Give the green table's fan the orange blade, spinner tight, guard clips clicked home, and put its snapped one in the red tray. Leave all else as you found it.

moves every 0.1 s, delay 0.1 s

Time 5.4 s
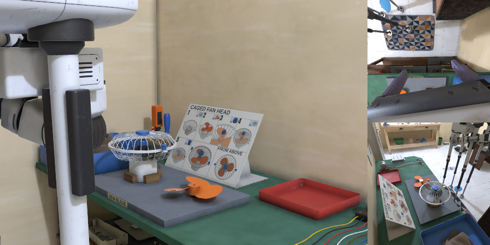C510 R372546598500600499422500563110e361515512

hold
B501501499
B502505498
B504511495
B506517493
B508523490
B509528489
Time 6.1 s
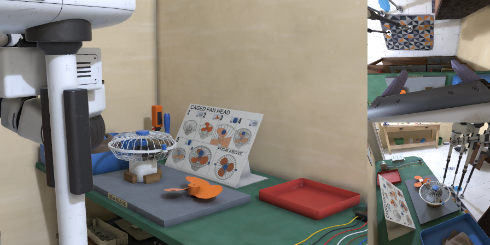C510 R372546602500600500423500564110e360515516

B511532487
B512535485
B514538483
B515541482
B516543482
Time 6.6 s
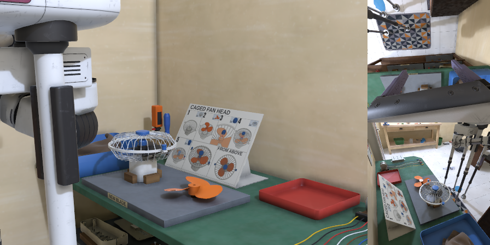C510 R371546618500600499427500568110e355515534

B516544481
B516544481
B516544481
B515542481
B515541482
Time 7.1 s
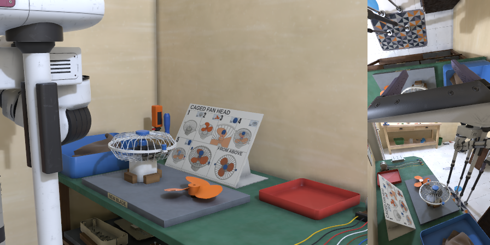C510 R371546641500600499431500573110e350515558

B514538484
B512535485
B511531487
B509526488
B508521491
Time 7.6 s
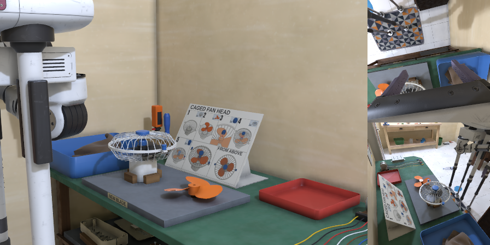C510 R373546660500600499436500577110e347515578

B506516493
B504511496
B501505498
hold
hold
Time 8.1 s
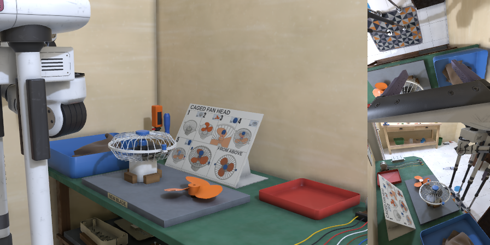C510 R374546668500600499437500578110e346515586

hold
hold
hold
hold
R514503496500502500460e502489496
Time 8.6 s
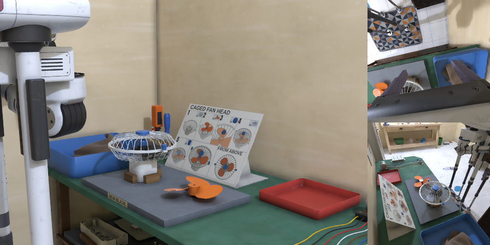C510 R374546668500600499437500578110e346515586

R530506491499504501460e504485497
R543508486498511503460
R550509485497518505500
R553510484497524506465
R553511484497527507500
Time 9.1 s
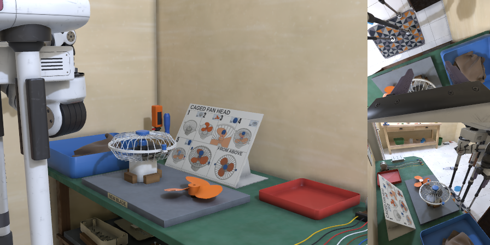C510 R392550662494600497453500588073e349510587

R552511484497528508500
R552510484498528509500
R552510485499528509500
R553510485500529508500e526498525
R553510486501529508500e529499526
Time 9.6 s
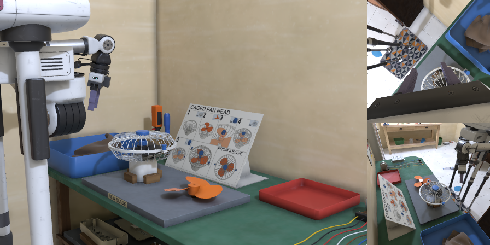C510 R419555654477597500502500600060e359507598

R553510486502528508500e531504528
R553510487503528508500e535505529
R554511487503528508500
R554512487504528507500
R555512487505528507500
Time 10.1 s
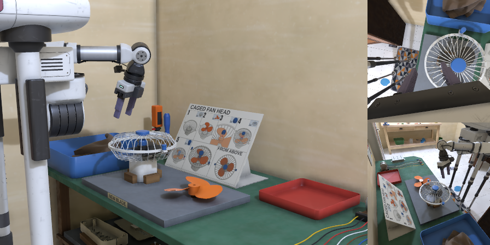C510 R447561647468593518551501586060e376508612

R555513487506529506500
R555514488507528505500
R553516488506524504500
R550517487505519503500
R539518489503512501500
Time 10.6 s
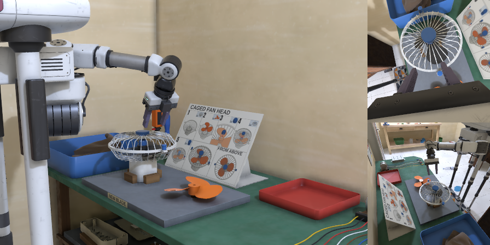C510 R475568641472586542584501554060e399507621

R525516493501505500500
R511510497
R504504499
hold
hold
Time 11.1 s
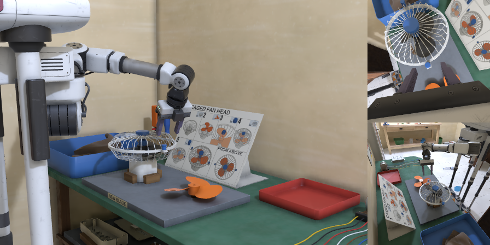C510 R484574639475585546588500547060e410509625

R494507506500500500475
R489514510500501499500
R489521509e487515504
R494524505e495515505
R498522502
R500517501
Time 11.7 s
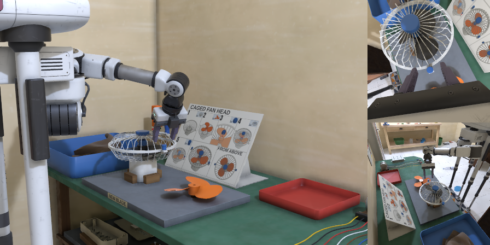C510 R480582642476586546588500547050e406514626

R500509500
hold
hold
R500500500500500500465
hold
hold
